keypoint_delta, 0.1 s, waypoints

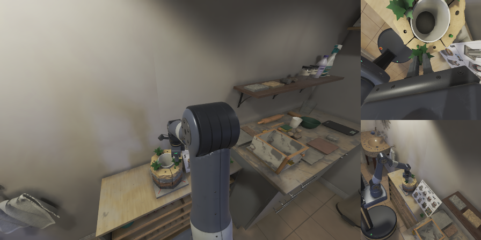R -21 564 469, 1 100 1, -1 -1 100, 12. Base. Camera 829, 0 54 84, 100 0 0

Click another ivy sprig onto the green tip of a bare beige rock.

R485504494498500512498500488 B500499500
